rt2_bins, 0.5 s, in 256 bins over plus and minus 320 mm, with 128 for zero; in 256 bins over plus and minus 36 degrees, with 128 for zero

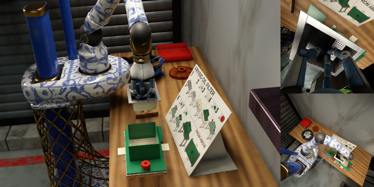R 265 -415 281, -2 5 -100, 3 -100 -5, 6, tips 0 -18 146, 4 4 145, -7 5 143. Base. Camera 212 -1577 939, 3 87 -49, 100 -7 -6

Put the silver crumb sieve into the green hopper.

0 120 84 132 128 128 126 255 128 128 128 126 130 127 128 128 128 128 128 128
